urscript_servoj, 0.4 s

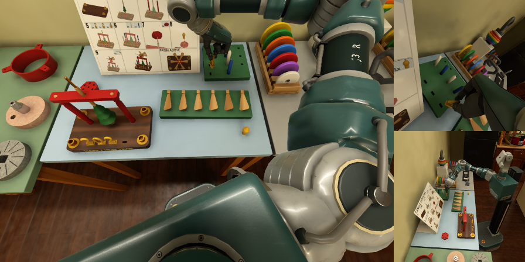R joints 100 48 -104 102 72 -112 139, 523 -275 933, -1 0 -100, 1 -100 0, 0, tips 15 35 125, 17 52 126, 6 44 71, -10 41 63, -22 39 57. Torso joints 629. Base. Camera 109 -28 1327, 38 -16 -91, -40 -92 0
servoj([1.7521, 0.8457, -1.8105, 1.7816, 1.2599, -1.9598, 2.4211])
rq_move(255)
set_thumb([0.015, 0.035, 0.125])
set_index([0.017, 0.052, 0.126])
set_middle([0.006, 0.044, 0.071])
set_ring([-0.010, 0.041, 0.063])
set_little([-0.022, 0.039, 0.057])
set_torso([0.629])
set_base([0.000, 0.000, 0.0000])

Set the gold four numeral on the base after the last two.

servoj([1.9855, 0.7933, -2.0452, 2.1915, 1.3981, -1.8438, 2.6031])
set_thumb([0.015, 0.040, 0.124])
set_index([0.017, 0.052, 0.125])
set_little([-0.021, 0.039, 0.058])
set_base([0.000, 0.000, 0.0004])
